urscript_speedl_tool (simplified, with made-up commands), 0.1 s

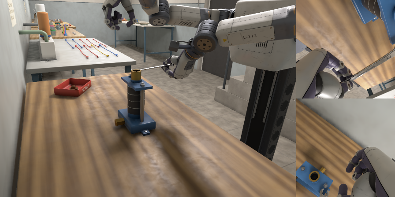R -76 65 736, 29 96 -5, -80 21 -56, 14, tips 17 26 107, 17 67 108, 6 43 74, -10 41 66, -22 39 59. L 72 195 805, -50 11 86, -9 -99 7, 0, tips 15 -40 123, 23 -52 126, 7 -52 124, -10 -43 56, -22 -42 50. Base. Camera 1136, 1 38 92, 100 -3 0

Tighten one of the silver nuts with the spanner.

right: speedl(in_tool([0.000, 0.000, 0.000, 0.00, 0.00, 0.00]), a=5)
right: rq_move(217)
right: set_thumb([0.000, 0.000, 0.000])
right: set_index([0.000, 0.000, 0.000])
right: set_middle([0.000, 0.000, 0.000])
right: set_ring([0.000, 0.000, 0.000])
right: set_little([0.000, 0.000, 0.000])
left: speedl(in_tool([0.009, 0.016, 0.085, 0.01, 0.61, -0.10]), a=5)
left: rq_move(255)
left: set_thumb([0.000, 0.000, 0.000])
left: set_index([0.000, 0.000, 0.000])
left: set_middle([0.000, 0.000, 0.000])
left: set_ring([0.000, 0.000, 0.000])
left: set_little([0.000, 0.000, 0.000])
set_base([0.000, 0.000, 0.00])
